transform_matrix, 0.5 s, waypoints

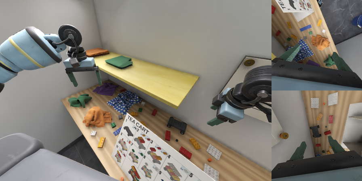R 474 -225 327, 29 2 -96, -91 31 -27, 75. L 441 371 403, 0 -1 -100, -40 92 -1, 110. Base. Head 17 37. Camera 134 25 648, 77 23 -60, 29 -96 0
right matrix: -0.287 -0.912 0.292 0.474 -0.951 0.308 0.024 -0.225 -0.112 -0.271 -0.956 0.327; gripper: 0.075
left matrix: -0.917 -0.398 0.001 0.441 -0.398 0.917 -0.006 0.371 0.002 -0.006 -1.000 0.403; gripper: 0.110
base: 0.000 0.000 0.000
head: 0.291 0.638

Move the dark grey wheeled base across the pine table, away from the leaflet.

right matrix: -0.156 -0.929 0.336 0.496 -0.962 0.220 0.164 -0.225 -0.226 -0.297 -0.928 0.167
left matrix: -0.917 -0.398 0.001 0.441 -0.398 0.917 -0.005 0.371 0.001 -0.005 -1.000 0.404
